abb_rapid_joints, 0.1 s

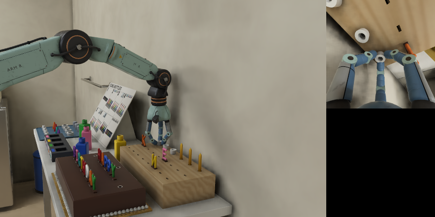R joints -12 58 51 2 62 -107, 673 160 94, 6 7 -100, -47 88 3, 18, tips 0 -18 146, 14 8 146, -14 8 146. Torso joints 315. Base. Camera 175 -924 433, 42 89 -17, 91 -42 2
MoveAbsJ [-12.1,58.5,51.0,2.4,61.8,-106.8], vmax, fine, tool0;
g_MoveTo 17.9;
Set_thumb [0.0,-17.9,146.2];
Set_index [14.4,8.4,146.3];
Set_middle [-14.1,8.1,146.4];
Set_torso [315.1];
Set_base [0.0,0.0,0.0];

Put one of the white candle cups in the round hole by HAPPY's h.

MoveAbsJ [-12.1,58.2,51.0,2.4,62.0,-106.8], vmax, fine, tool0;
g_MoveTo 2.1;
Set_thumb [0.0,-13.1,143.6];
Set_index [6.9,3.9,142.1];
Set_middle [-6.0,3.6,142.2];
Set_base [0.0,-0.1,0.0];
